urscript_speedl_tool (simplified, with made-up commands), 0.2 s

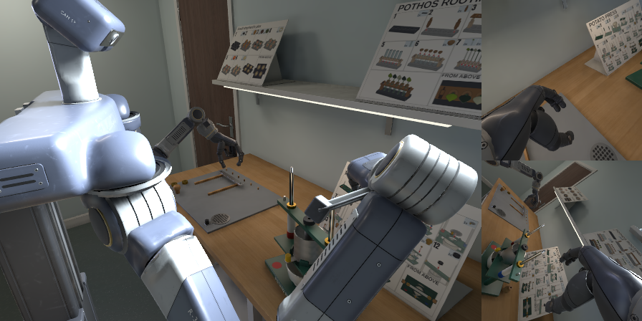R 208 271 451, 32 86 40, -10 -39 92, 81, tips 15 0 125, 24 95 126, 6 97 126, -10 40 65, -21 39 59. L -65 455 1128, 9 94 -33, -96 0 -27, 46, tips 15 -16 124, 23 -77 125, 6 -78 126, -10 -40 66, -21 -39 59. Base. Camera 675, -2 37 93, 100 6 0

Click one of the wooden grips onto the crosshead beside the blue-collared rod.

right: speedl(in_tool([-0.034, 0.029, 0.238, 0.16, 0.23, -0.30]), a=5)
right: rq_move(47)
right: set_thumb([0.000, -0.017, -0.004])
right: set_index([-0.002, 0.010, -0.006])
right: set_middle([0.000, -0.010, 0.001])
right: set_ring([0.000, 0.000, 0.005])
right: set_little([-0.002, 0.000, 0.003])
left: speedl(in_tool([0.000, 0.000, 0.000, 0.00, 0.00, 0.00]), a=5)
left: rq_move(132)
left: set_thumb([0.000, 0.000, 0.000])
left: set_index([0.000, 0.000, 0.000])
left: set_middle([0.000, 0.000, 0.000])
left: set_ring([0.000, 0.000, 0.000])
left: set_little([0.000, 0.000, 0.000])
set_base([0.000, 0.000, 0.00])
